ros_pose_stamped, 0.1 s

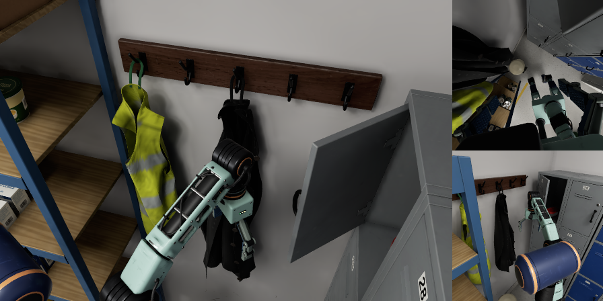R 426 116 1410, 0 0 -100, 0 -100 0, 138. Camera 136 -359 2231, 36 64 -68, 87 -49 0
pose: {position: {x: 0.4257, y: 0.1164, z: 1.4104}, orientation: {x: -1.000, y: 0.000, z: -0.002, w: 0.000}}
gripper: {position: 0.1380}

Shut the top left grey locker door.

pose: {position: {x: 0.4257, y: 0.1164, z: 1.4314}, orientation: {x: -1.000, y: 0.000, z: 0.000, w: 0.000}}
